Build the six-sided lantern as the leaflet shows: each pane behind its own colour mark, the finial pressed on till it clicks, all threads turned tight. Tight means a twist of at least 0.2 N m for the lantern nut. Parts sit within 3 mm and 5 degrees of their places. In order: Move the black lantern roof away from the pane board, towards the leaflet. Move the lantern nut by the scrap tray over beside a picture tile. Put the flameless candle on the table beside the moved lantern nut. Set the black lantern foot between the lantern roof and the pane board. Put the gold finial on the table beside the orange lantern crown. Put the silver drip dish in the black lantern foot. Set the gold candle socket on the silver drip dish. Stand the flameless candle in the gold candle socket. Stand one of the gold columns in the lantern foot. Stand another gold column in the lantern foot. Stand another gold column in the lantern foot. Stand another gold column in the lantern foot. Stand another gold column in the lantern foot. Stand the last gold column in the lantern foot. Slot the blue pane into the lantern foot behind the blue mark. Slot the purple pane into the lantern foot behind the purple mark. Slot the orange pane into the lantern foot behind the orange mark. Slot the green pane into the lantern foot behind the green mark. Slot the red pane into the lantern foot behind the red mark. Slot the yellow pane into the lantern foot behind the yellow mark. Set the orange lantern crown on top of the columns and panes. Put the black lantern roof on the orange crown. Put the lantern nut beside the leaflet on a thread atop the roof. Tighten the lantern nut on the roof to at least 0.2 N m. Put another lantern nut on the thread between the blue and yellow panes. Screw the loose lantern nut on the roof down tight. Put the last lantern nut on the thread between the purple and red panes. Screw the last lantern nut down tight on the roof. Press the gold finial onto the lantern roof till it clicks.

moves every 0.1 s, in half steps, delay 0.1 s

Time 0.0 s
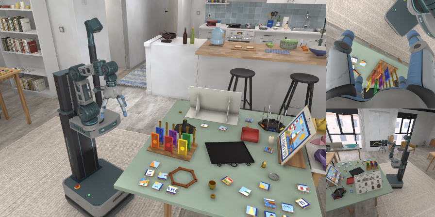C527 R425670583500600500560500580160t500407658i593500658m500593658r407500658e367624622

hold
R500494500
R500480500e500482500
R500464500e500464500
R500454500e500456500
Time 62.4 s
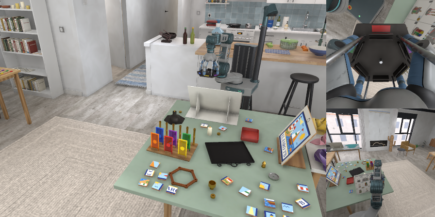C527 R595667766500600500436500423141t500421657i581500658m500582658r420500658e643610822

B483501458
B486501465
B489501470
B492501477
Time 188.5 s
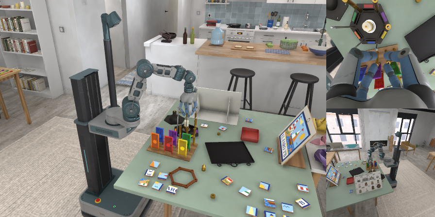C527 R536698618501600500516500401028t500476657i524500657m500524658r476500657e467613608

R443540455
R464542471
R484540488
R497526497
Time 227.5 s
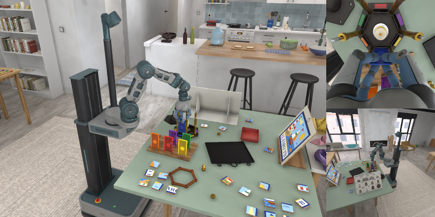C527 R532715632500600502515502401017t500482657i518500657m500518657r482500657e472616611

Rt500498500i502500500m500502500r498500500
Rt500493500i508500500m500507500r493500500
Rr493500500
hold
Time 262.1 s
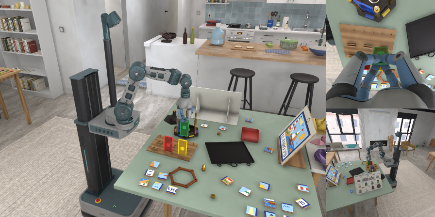C527 R531690601500600500552500415006t500488656i512500657m500513657r487500657e459612600

R481450598501466502500
R488450600501466502500
R496450599501468502500
R501448600500468500500
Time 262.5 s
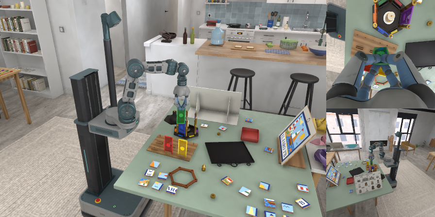C527 R528679621500600500571500430006t500488656i512500657m500513657r487500657e458611606

R506448598500468500500
R510450597501468502500
R519454597501468502500
R524460593500468500500
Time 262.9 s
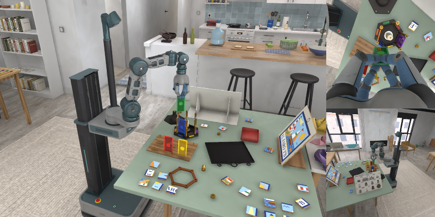C527 R530668643500600500586500449006t500488656i512500657m500513657r487500657e465612616

R522484581500474500500
R520514565500484500500e528504546
R516552539500492500500e511498530
R508576520500496500500e500496515
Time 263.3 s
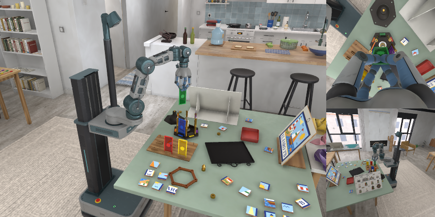C527 R534667659499600500593500463006t500488656i512500657m500513657r487500657e472613625

R504574505501498498500
R500554500
R499528498
R500510500500500500500
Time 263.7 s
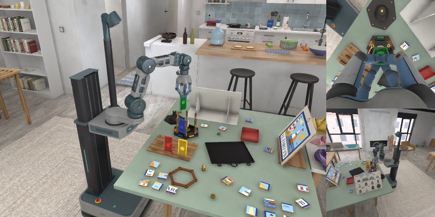C527 R535681660500600500594500465006t500488656i512500657m500513657r487500657e472613625

hold
hold
R499510498502500499500
R497524497504502501500
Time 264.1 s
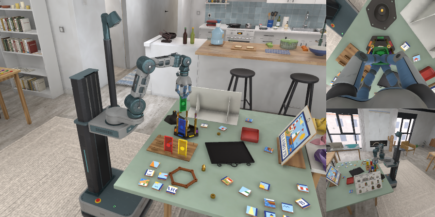C527 R535682660500600500594500465006t500488656i512500657m500513657r487500657e472613625

R497538497
R499548498
R501562502
R500572500
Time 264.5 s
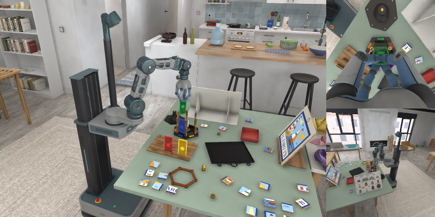C527 R535691660500600502593501464006t500488656i512500657m500513657r487500657e473613625

R499574498
R500570500
R500558500t500509495i484500490
R500542500
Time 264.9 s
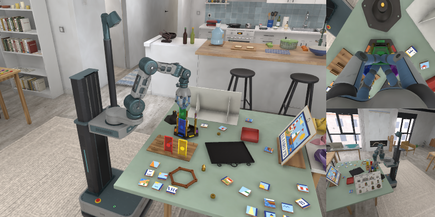C527 R535707660499600501593501464006t500488656i512500657m500513657r487500657e477615626

R499520498
hold
R500500500
hold
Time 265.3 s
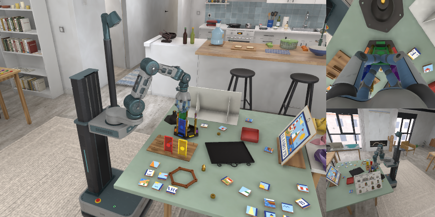C527 R535711660500600502593501464006t500488656i512500656m500513657r487500657e477616627

hold
R500504500
R500508500
R500510500
R500510500
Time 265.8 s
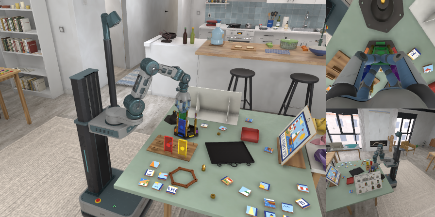C527 R535712660500600502593501464006t500488656i512500656m500513657r487500657e478616627

R499512498
R500512500
R500512500
R500510500
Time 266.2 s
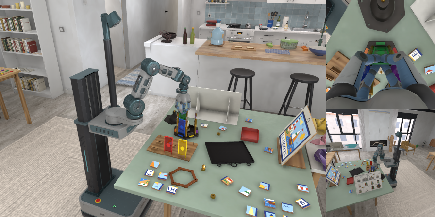C527 R535714660500600502593501464006t500488656i512500656m500513657r487500657e479617627

hold
R500500500
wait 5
Rt500508496i486500492m500485492r515500492
Rt500504499i493500497m500493497r507500497
Rt500499500i501500500m500501500r499500500
Rt500498500i503500500m500503500r497500500
Rt500496499i504500499m500504499r496500499
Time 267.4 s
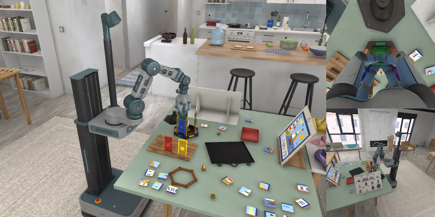C527 R535715660500600502593501464009t500486657i514500657m500514657r486500657e479617628

Rt500496500
Rt500497500
Ri502500500m500502500r498500500
Rt500498501i502500501m500502501r498500501
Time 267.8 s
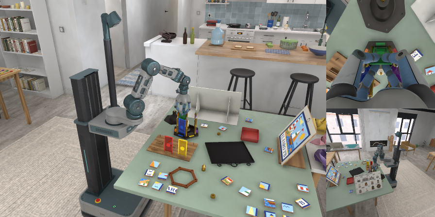C527 R535715660500600502593501464016t500482657i517500656m500518656r482500656e479617628

Ri502500501m500502501r498500501
Rt500496501i504500501m500504501r496500501
Rt500493500i508500500m500508500r492500500
Ri507500500m500507500r493500500
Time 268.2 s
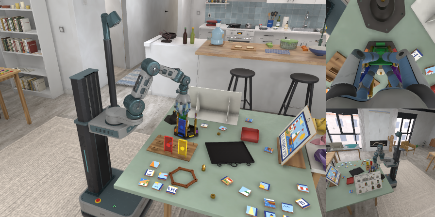C527 R535715660500600502593501464025t500478658i522500657m500522657r478500657e479617628

Rt500496500
Rt500498500
hold
hold
R500474500
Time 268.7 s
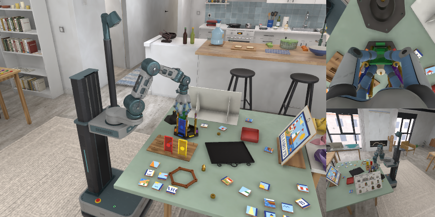C527 R535715660500600502593501464034t500474657i526500657m500526657r474500657e479617628

R498446501496500499500
R498418499
R496404495t500504500i496500500m500496500r504500500
R493410477500506500500t500503499i496500499m500495499r505500499
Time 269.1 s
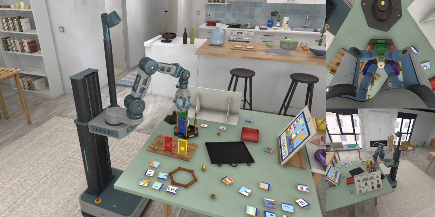C527 R534700660500600500593500464032t500474657i525500657m500526657r474500657e474614626

R485428458500512500500t500503500i497500500m500497500r503500500
R478460434501520502500t500503499i495500498m500495498r505500498
R472488412501526502500t500501501i500500501m500500501r500500501
R466510402499530502500t500503499i496500498m500495498r505500498
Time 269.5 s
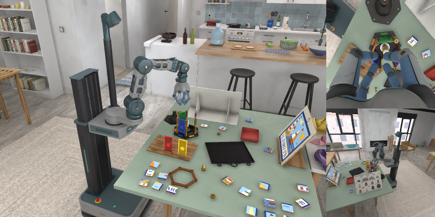C527 R530690646500600501587500451024t500478657i521500656m500521656r479500656e465611617

R464518400498532501500t500499500i503500501m500502501r498500501
R466522400500532500500t500499500i501500501
R465522398500534500500
R465522398498534501500m500501501r499500501
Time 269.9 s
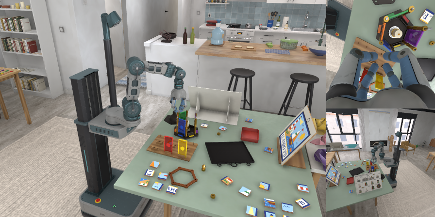C527 R523694625500600501573500432025t500478657i522500657m500522657r478500657e455609608

R466522400498532501500
R466522400500532500500
R465522398500532500500
R465522398500532500500e474500468
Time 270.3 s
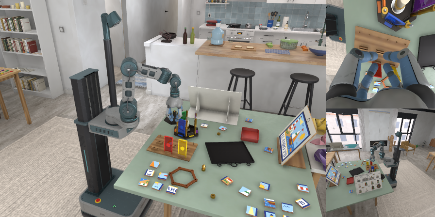C527 R515699603501600500554500416026t500478657i522500657m500523658r477500658e447609601

R464522400498532501500e478502469
R466522406498524501500
R471522417500516500500
R481528445500508500500
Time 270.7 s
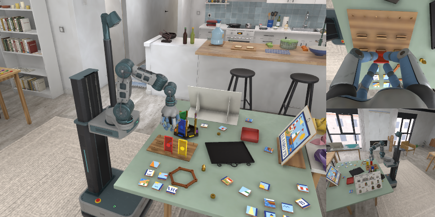C527 R508704583500600500538500408026t500478657i522500657m500523658r477500658e443609596

R489532472
R497520490
hold
R500500500
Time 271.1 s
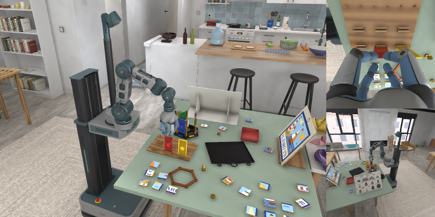C527 R507708579500600500537500407026t500478657i522500657m500523658r477500658e445610594

hold
hold
R500500500
R500508500
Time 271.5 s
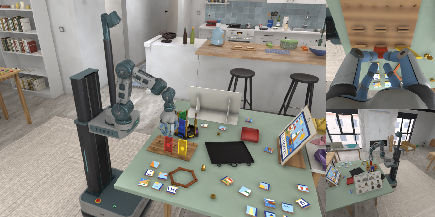C527 R507708579500600500537500407026t500478657i522500657m500523658r477500658e445610594

R500524500
R500534500
R500534500
R500524500
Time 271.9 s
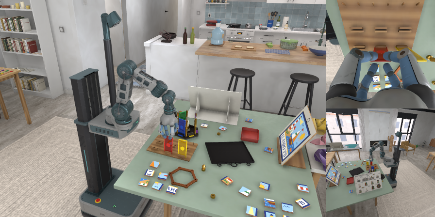C527 R507715579500600500537500407026t500478657i522500657m500523658r477500658e448610593

hold
R500502500
hold
Rt500504500i495500500m500495500r505500500
hold
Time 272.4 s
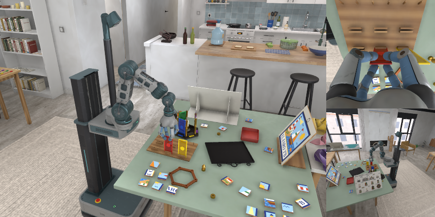C527 R507716579500600500537500407026t500478657i522500657m500522658r478500658e449610593

Rt500504500i495500500m500494500r505500500
Rt500504500i495500500m500494500r506500500
Rt500504500i495500500m500494500r505500500
Rt500504500i495500500m500494500r506500500
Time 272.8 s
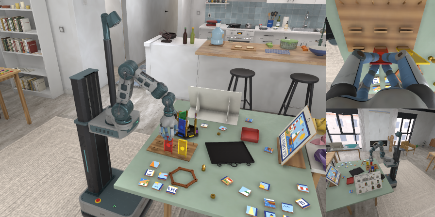C527 R507716579500600500537500407013t500483657i516500657m500515658r484500658e449610593

Rt500504501i500500499m500499500r506500500
Rt500502499i495500497m500494497r505500497
Rt500506496i487500493m500487492r511500493
Rt500510493i481500490m500481489r517500489
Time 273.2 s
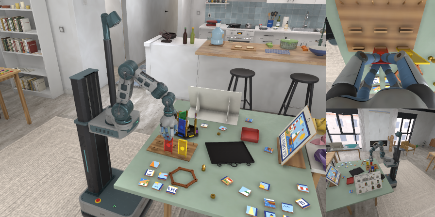C527 R507716579500600500537500407009t500485658i515500657m500513658r487500658e449610593

Rt500510494r517500489
R500498500
R500484500
R501458502r516500491
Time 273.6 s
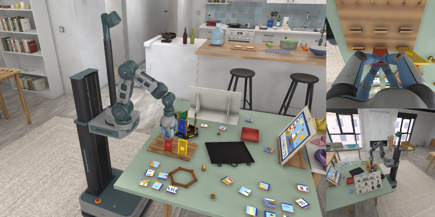C527 R507716579500600500537500407006t500487656i513500657m500512657r488500657e448610594

R505432509
R513410523500502500500
R525408543501504502500
R536418564501506502500
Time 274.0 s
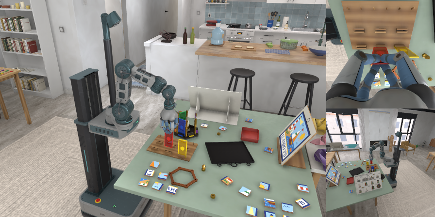C527 R509700582501600500536500407006t500487656i513500657m500512657r488500657e442609597

R544432579501506502500
R547442586500506500500
R550448589500508500500
R550450591501508502500
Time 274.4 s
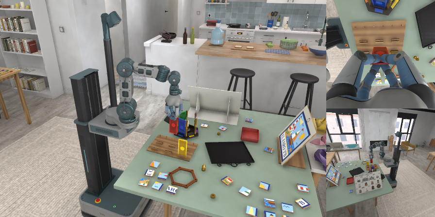C527 R518686599501600500532500405006t500487656i513500657m500512657r488500657e447609603

R550452591501508502500e549502525
R550452589500506500500
R550454589502506499500
R553456593502508499500
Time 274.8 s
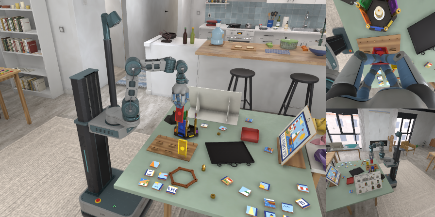C527 R529675618500600500527500404006t500487656i513500657m500512657r488500657e459610609

R553460593500508500500
R551462593500508500500
R551464593500506500500
R553466595500506500500
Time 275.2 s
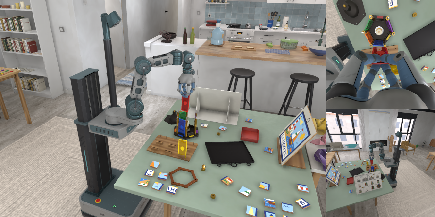C527 R540666638500600500521500402006t500487656i513500657m500512657r488500657e473612621

R549484588499506498500
R541510573499506498500
R530542552
R519574530
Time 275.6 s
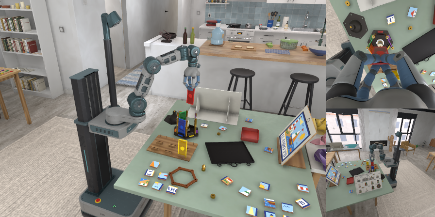C527 R549665656500600500517500401006t500487656i513500657m500512657r488500657e484616632

R508582514e498498507
R501568504e491494505
R498544501e494496500
R499520496e495500497
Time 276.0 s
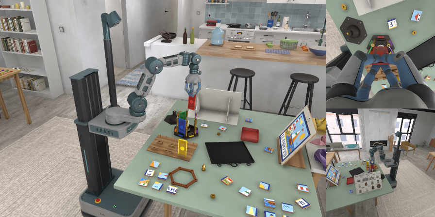C527 R551680659500600500517500401006t500487656i513500657m500512657r488500657e484616633

Re498500499
hold
hold
R500512500499500498500
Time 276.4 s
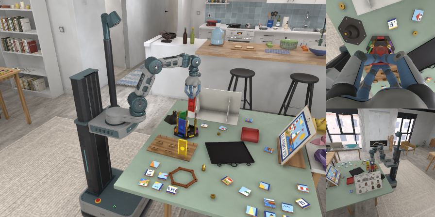C527 R551681659500600500517500401006t500487656i513500657m500512657r488500657e483616633

R498526501498500494500m501482490
R498540501
R499548498
R500562500
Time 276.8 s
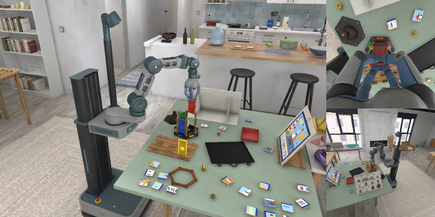C527 R551688659503600499517498401006t500487656i513500657m500512657r488500657e482616633

R500572500
R500574500
R499570498m501483490
R498558501m501482490
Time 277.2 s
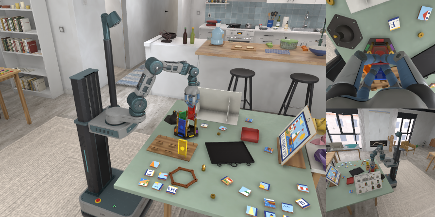C527 R551703658502600499517498401006t500487656i513500657m500512657r488500657e486618634

R498542501t500508496m501482490
R500520500m501482490
R499506498m501482490
Rm501482490
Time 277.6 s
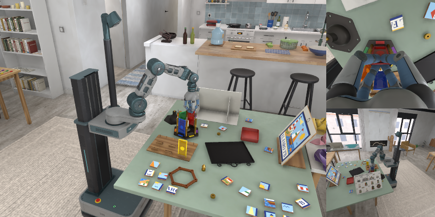C527 R551711659502600499517499401006t500487656i513500657m500512657r488500657e487619634

Rm501482490
Rm501482489
R500504500m501482489
R500508500m501482489
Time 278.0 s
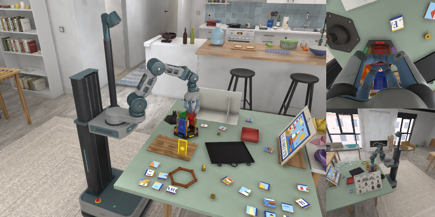C527 R551711658503600499517499401006t500487656i513500657m500512657r488500657e487619634

R500512500m501482489
R500512500m501482489
R500512500m501482489
R500510500m501482489
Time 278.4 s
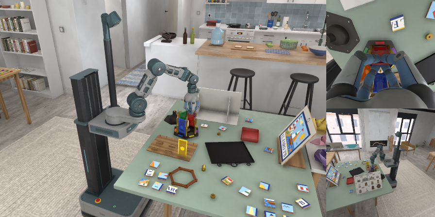C527 R551714659502600499517499401006t500487656i513500657m500512657r488500657e488619634

R500510500m501482489
R500508500m501482489
R500506500m502482489
Rm502482489
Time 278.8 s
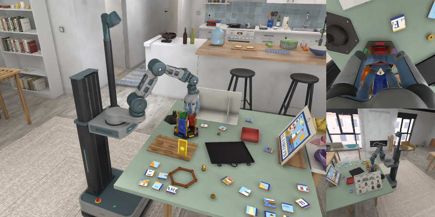C527 R551715659503600499517499401007t500486656i513500657m500512657r488500657e488620635

Rm502483489
Rm502482489
Rt500505497i489500494m501488493r511500494
Rt500501500i497500499m500497499r502500499
Rt500498500i502500500m500501500r498500500
Rt500497500i504500500m500503500r496500500
Rt500496500i504500500m500504500r496500500
Rt500497500m500503500
hold
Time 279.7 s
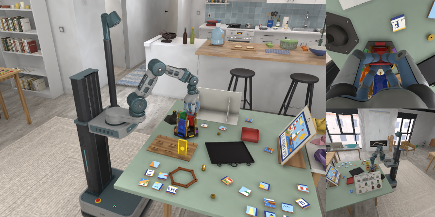C527 R551716659503600499517499401015t500482656i517500657m500516657r483500657e488620635

Ri501500500m500504500r498500500
Rt500499501i502500500r498500500
Rr498500500
Rt500492501i508500500m500508500r492500500
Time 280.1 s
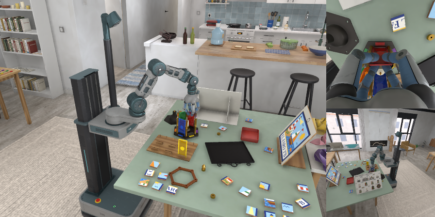C527 R551716659503600499517499401019t500481657i519500657m500519657r481500657e488620635

hold
hold
hold
hold
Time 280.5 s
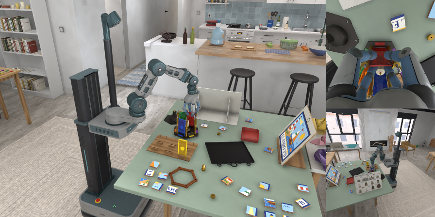C527 R551716659503600499517499401034t500474657i526500657m500526657r474500657e488620635

hold
R500498500t500505500i496500500m500495500r504500500
R500496500
Rt500505500i496500500m500495500r504500500
Rt500504500i496500500m500495500r504500500
Rt500503500i496500500r504500500
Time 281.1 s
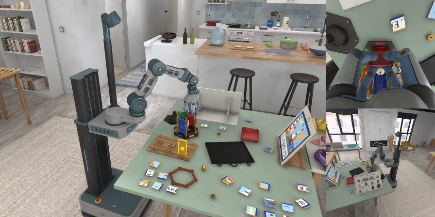C527 R551715659503600499517499401024t500479658i522500657m500522657r478500657e488620634

Rt500501500i499500500m500499500r501500500
R500500500t500498500i502500500m500502500r498500500
Rt500495500i505500500m500505500r495500500
Rt500493500i506500500m500507500r494500500
